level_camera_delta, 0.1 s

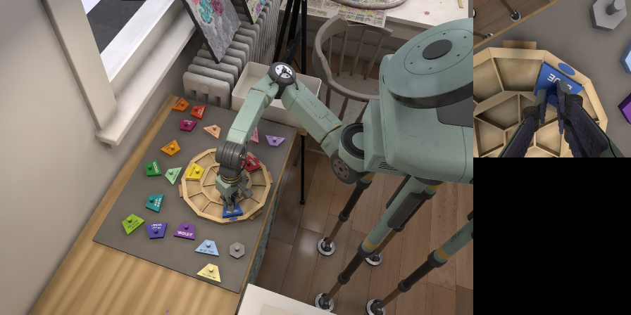R 0 1109 605, 1 100 -8, -73 -5 -68, 13. Base. Camera 1172, 1 82 58, 100 -2 0

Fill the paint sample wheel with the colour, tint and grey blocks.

R500506497509500502487 B500500500
